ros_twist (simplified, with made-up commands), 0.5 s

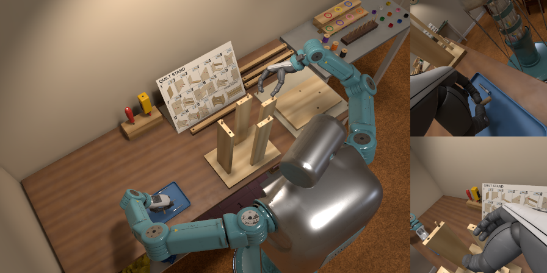R 434 -134 1253, -36 73 -58, 93 25 -27, 38, tips 15 20 124, 21 74 125, 4 73 125. L 405 402 860, 2 -2 -100, 18 98 -1, 0, tips 18 -38 106, 20 -54 108, 6 -45 63. Base. Camera -164 540 2397, 43 -27 -86, -57 -82 -2

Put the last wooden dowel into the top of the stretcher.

right_twist: {linear: {x: 0.000, y: 0.000, z: 0.000}, angular: {x: 0.00, y: 0.00, z: 0.00}}
right_gripper: {position: 0.038}
right_thumb: {thumb_x: 0.000, thumb_y: 0.000, thumb_z: 0.000}
right_index: {index_x: 0.000, index_y: 0.000, index_z: 0.000}
right_middle: {middle_x: 0.000, middle_y: 0.000, middle_z: 0.000}
left_twist: {linear: {x: 0.001, y: -0.144, z: 0.154}, angular: {x: -0.31, y: -0.48, z: -0.32}}
left_gripper: {position: 0.000}
left_thumb: {thumb_x: 0.000, thumb_y: 0.000, thumb_z: 0.000}
left_index: {index_x: 0.000, index_y: 0.000, index_z: 0.000}
left_middle: {middle_x: 0.000, middle_y: 0.000, middle_z: 0.000}
cmd_vel: {linear: {x: 0.000, y: 0.000}, angular: {z: 0.000}}
